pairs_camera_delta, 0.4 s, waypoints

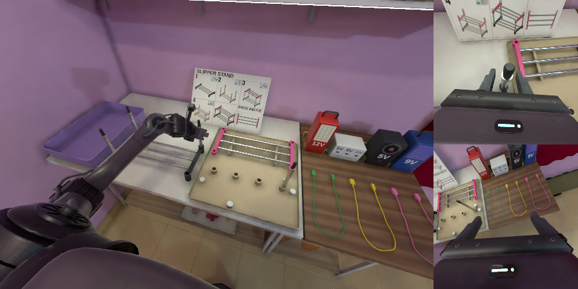R 469 162 287, 20 5 98, 89 42 -20, 110. L -71 -54 815, 34 5 94, 88 34 -34, 44. Base. Head 26 45. Camera 663, 0 -70 -71

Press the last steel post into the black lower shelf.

R: position x=+0 y=+0 z=+0 | L: position x=-5 y=-1 z=-15 rotation rx=-0.1 ry=-0.1 rz=+0.0 | base forward=+0 left=+0 turn_left=+0.0
